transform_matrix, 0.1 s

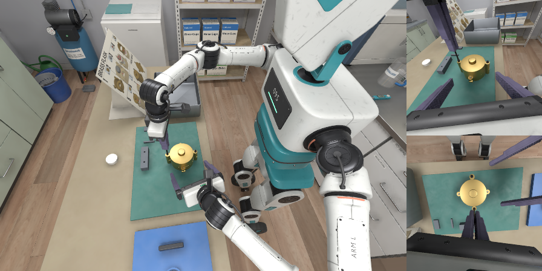R 520 45 1020, 0 0 -100, 11 99 0, 5. L 428 127 966, 30 -76 -57, -93 -36 -1, 128. Base. Camera 419 445 1615, -6 -60 -80, -100 5 4
right matrix: -0.994 0.109 0.003 0.520 0.109 0.994 -0.001 0.045 -0.003 -0.001 -1.000 1.020; gripper: 0.005
left matrix: 0.205 -0.931 0.302 0.428 -0.535 -0.365 -0.762 0.127 0.820 -0.006 -0.572 0.966; gripper: 0.128
base: 0.000 0.000 0.000

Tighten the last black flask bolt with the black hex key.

right matrix: -0.841 0.541 0.002 0.520 0.541 0.841 -0.002 0.045 -0.003 -0.001 -1.000 1.020; gripper: 0.000
